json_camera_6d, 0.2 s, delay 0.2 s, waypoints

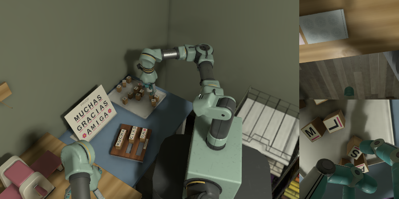R -6 -50 1543, 0 68 73, 99 -8 8, 35, tips 0 27 106, 22 12 146, -22 12 147. L -201 321 949, 0 68 73, 23 -71 66, 142, tips 0 82 147, 71 -41 147, -71 -41 147. Base. Camera 1161, 0 -68 -73
{"right": {"position": [-0.006, -0.050, 1.543], "rotation": [-0.111, -0.726, 0.678, 0.994, -0.081, 0.076], "gripper": 0.035, "thumb": [0.000, 0.027, 0.106], "index": [0.022, 0.012, 0.146], "middle": [-0.022, 0.012, 0.147]}, "left": {"position": [-0.201, 0.321, 0.949], "rotation": [-0.973, -0.167, 0.159, 0.231, -0.711, 0.665], "gripper": 0.142, "thumb": [0.000, 0.082, 0.147], "index": [0.071, -0.041, 0.147], "middle": [-0.071, -0.041, 0.147]}, "base": [0.000, 0.000, 0.000]}

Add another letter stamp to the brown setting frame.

{"right": {"position": [-0.008, -0.037, 1.557], "rotation": [-0.113, -0.727, 0.677, 0.994, -0.082, 0.078], "gripper": 0.035, "thumb": [0.000, 0.027, 0.105], "index": [0.022, 0.012, 0.146], "middle": [-0.022, 0.012, 0.147]}, "left": {"position": [-0.202, 0.322, 0.949], "rotation": [-0.973, -0.168, 0.158, 0.231, -0.711, 0.664], "gripper": 0.142, "thumb": [0.000, 0.082, 0.147], "index": [0.071, -0.041, 0.147], "middle": [-0.071, -0.041, 0.147]}, "base": [0.000, -0.001, 0.001]}
